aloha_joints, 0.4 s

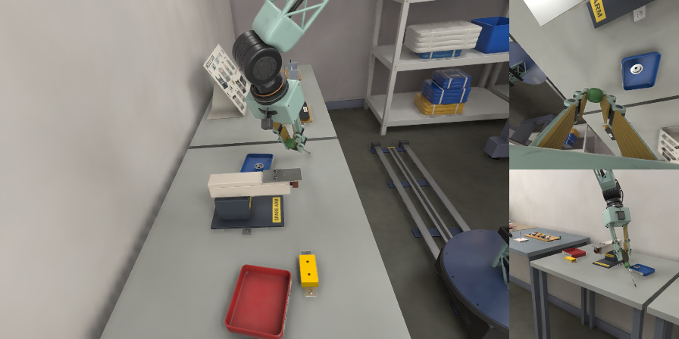R joints -6 54 83 -26 62 -39, 852 -50 115, -23 -41 -88, 87 -49 0, 31. Torso joints 156. Camera 882 706 570, 11 -80 -58, -99 -6 -11
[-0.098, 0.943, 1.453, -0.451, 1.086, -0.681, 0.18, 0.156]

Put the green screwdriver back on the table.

[-0.067, 0.939, 1.517, -0.336, 0.880, -0.751, 0.17, 0.156]
